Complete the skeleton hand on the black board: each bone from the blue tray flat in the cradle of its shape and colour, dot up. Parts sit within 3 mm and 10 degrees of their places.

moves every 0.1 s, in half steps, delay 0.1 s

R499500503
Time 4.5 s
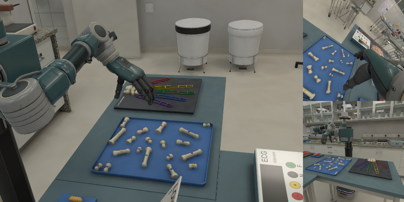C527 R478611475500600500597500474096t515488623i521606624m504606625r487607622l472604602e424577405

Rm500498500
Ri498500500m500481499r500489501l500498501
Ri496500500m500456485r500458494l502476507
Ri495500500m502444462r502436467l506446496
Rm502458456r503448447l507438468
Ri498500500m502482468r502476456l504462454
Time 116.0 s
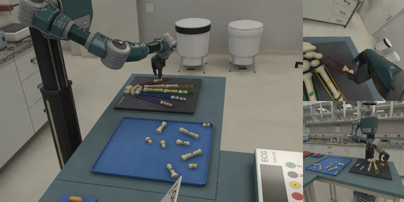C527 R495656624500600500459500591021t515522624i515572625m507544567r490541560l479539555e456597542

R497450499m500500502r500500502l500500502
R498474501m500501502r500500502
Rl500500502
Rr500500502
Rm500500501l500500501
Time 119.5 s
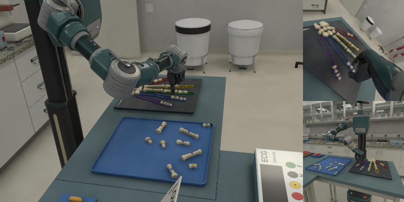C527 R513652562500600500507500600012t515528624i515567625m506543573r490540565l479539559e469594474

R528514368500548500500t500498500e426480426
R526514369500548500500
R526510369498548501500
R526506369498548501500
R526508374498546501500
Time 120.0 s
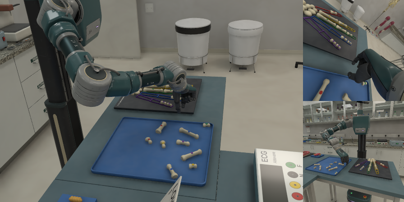C527 R519655527500600500548500587016t515525624i515569626m506543574r490540566l479539560e450589455

R522510384499542498500
R516514411499532498500
R510516440497522499500
R505518473498512501500e497498497
R501516493e502498499
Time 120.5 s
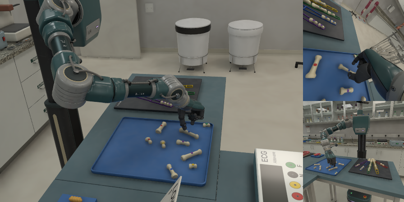C527 R524658502500600500572500569016t515525624i515569626m506543574r490540566l479539560e438586449

R499510503
hold
hold
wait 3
R498498505
hold
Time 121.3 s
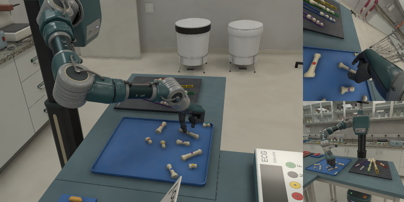C527 R524660502500600500573500569016t515525624i515569626m506543574r490540566l479539560e439586449

R498498505
hold
hold
R499514503t500503500i499497500
R501526502t500505500i500495500
R498528501t500505500i500494500
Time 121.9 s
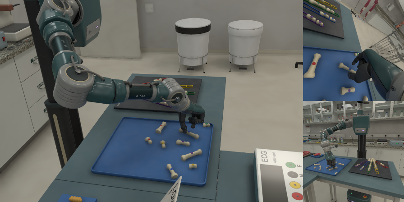C527 R524662503500600500573500569014t515526624i515567626m506543574r490540566l479539560e439587449

R498518501t500505500i501494500
Rt500504500i500494500
Rt500504500i500494500
Rt500504500i500495500
R499500503t500504500
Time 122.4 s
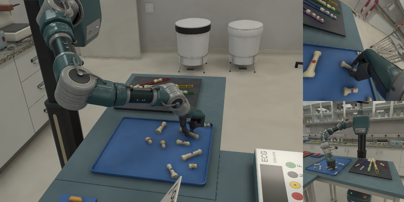C527 R524665502500600500572500569004t515533624i516559626m506543574r490540566l479539560e439588450

Rt500504500
Rt500503499i501494498m500500499
Rt501507497i502490496m500500497r500500497l500500498
Rt501509497i502488496l501500497
Rt501511497m500500497r500500497
R497496503m500500497r500500497l501501497
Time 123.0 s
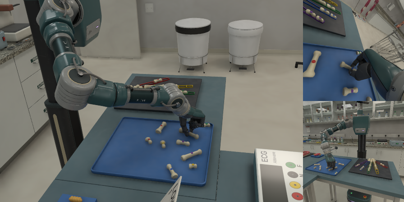C527 R524665502500600500572500569000t515534624i516555625m506544572r490540564l479539558e440589450

R497482503m500500497r500500497
R496466506m500500497r500500497l500500498
R489462520500498500500m500500497r500500497l500500498
R478468543500496500500
R464474576500492500500m500500497r500501497l500501498
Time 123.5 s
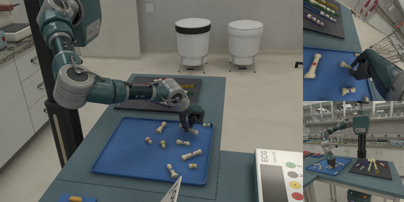C527 R523660504500600500572500569000t515535624i516556626m506544568r490540560l479540554e439587449

R452478601500488500500
R442484619500486500500m500500497l500501498
R440490624500486500500
R439494625500486500500m500501498r499501499l500501499
R439498625500486500500
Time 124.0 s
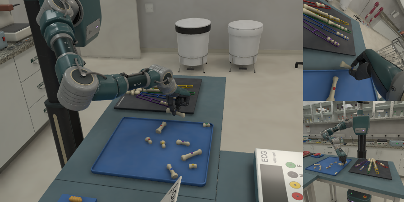C527 R512655529500600500565500576000t515535624i516555626m507544564r490541557l478541551e442591452

R440498624502486499500e536542545
R440498624502486499500r500502499
R440500624500486500500
R440502624500486500500
R442502619500488500500
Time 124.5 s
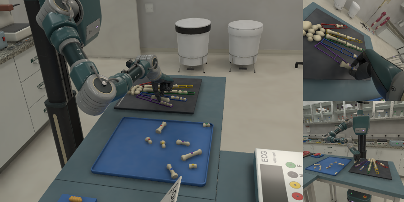C527 R498655558501600500556499583000t515535624i516555626m507545563r490542556l478542551e451603465

R446502608500488500500
R458502585500490500500
R469506558500494500500
R485510529
R493516510
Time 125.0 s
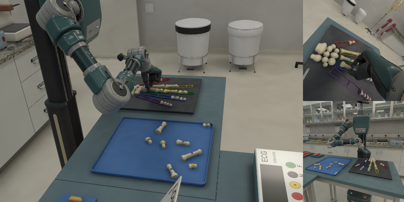C527 R486656585500600500547500588000t515535624i516556626m507545563r490543556l478542551e458614483

hold
hold
R499500503
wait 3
R501504502
R502510504
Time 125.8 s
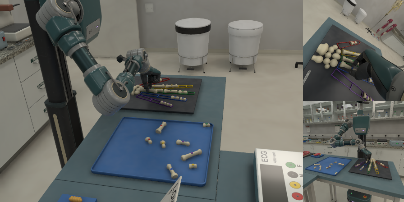C527 R485658586500600500547500588000t515535624i516556626m507545563r490543556l478542551e457615484

R502516504
R499518503
R498514501
R498508501
R499504503
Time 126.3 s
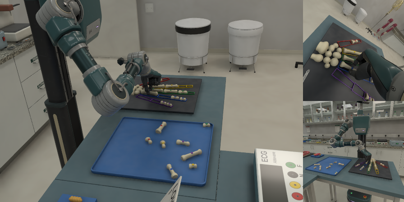C527 R485662586500600500547500588000t515535624i516556626m507545563r490543556l478542551e456616484

hold
hold
hold
Rt501505498i501495498
Rt501500500i500499500
Rt500499500i500501500
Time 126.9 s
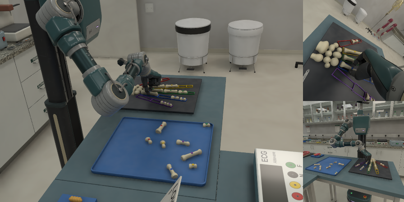C527 R485662586500600500547500588001t515535624i516556626m507545563r490543556l478542551e456616485

Rt500499500i500502500
Rt500498500i500502500
R499498503t500497500i500503500
R499484503t500492500i499509500m500498503r500498504l500499503
R499470498t500492500i499511500m500498505r500499504
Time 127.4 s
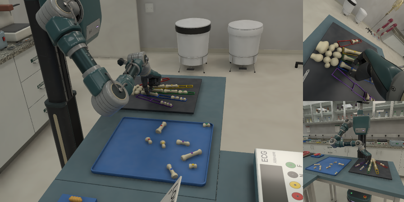C527 R485662586500600500547500588006t515531625i516559626m507545563r490543556l478542551e456616485

R502470479500502500500m500499507r500498507l501498506e507480477
R506478455498508501500t500498500r500500504
R512486420498514501500m500500503r500500503l500500503
R516488391500520500500m500500502r500500502l500500502
R519492373500522500500m500500502r500500502
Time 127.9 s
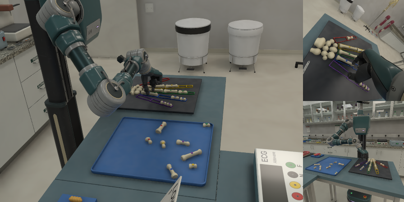C527 R487656574500600500553500585017t515525625i515569626m507543570r490541563l478540557e454612477

R519496368500522500500m500500502
R520498367500524500500m500500502r500500502l501500501
R520500367500524500500m500500502r500499501e427428422
R520500366498524501500r500499501
R520500366498524501500
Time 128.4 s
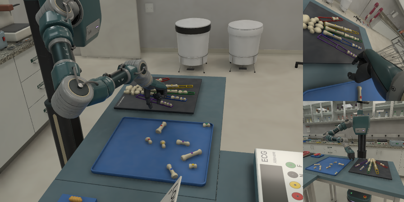C527 R492655539500600500570500572016t515525625i515570626m507543573r490541566l479539559e435597453

R520500367498524501500
R520500367500524500500
R521500365500524500500
R520500366500524500500
R520500366498524501500
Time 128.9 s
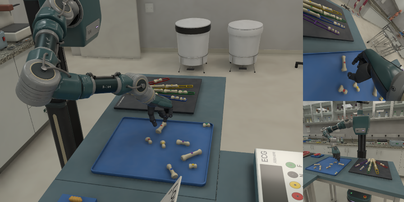C527 R497655507500600500582500557016t515525625i515570626m507543574r490540566l479539559e418580442

R520500366498524501500
R520502367499524498500
R520504367499524498500
R519506373498524501500
R518508382498522501500
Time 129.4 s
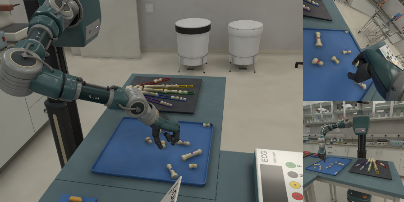C527 R502656468500600500593500536016t515525625i515569626m507543574r490540566l479539559e410570440

R514512410500516500500
R507516439499510498500
R503516472
R499516494498502501500
R500510504e509500500
